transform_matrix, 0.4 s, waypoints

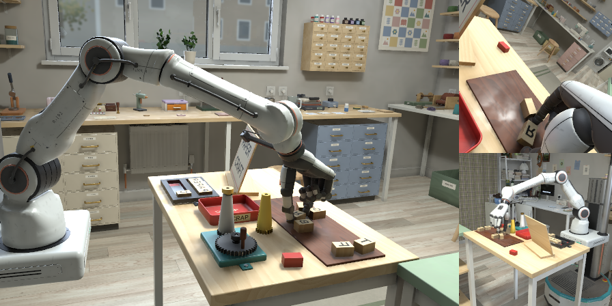R 733 -154 37, 0 0 -100, 87 48 0, 28, tips 21 32 177, 21 101 179, 9 62 105, -14 57 94, -31 56 85. Camera 283 -1052 435, 26 93 -24, 96 -26 3
matrix: -0.485 0.875 0.002 0.733 0.875 0.485 -0.001 -0.154 -0.002 0.001 -1.000 0.037; gripper: 0.028; thumb: 0.021 0.032 0.177; index: 0.021 0.101 0.179; middle: 0.009 0.062 0.105; ring: -0.014 0.057 0.094; little: -0.031 0.056 0.085

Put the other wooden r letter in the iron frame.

matrix: -0.485 0.875 0.002 0.736 0.875 0.485 -0.002 -0.153 -0.002 0.001 -1.000 0.036; gripper: 0.007; thumb: 0.021 0.039 0.177; index: 0.021 0.091 0.178; little: -0.030 0.056 0.085
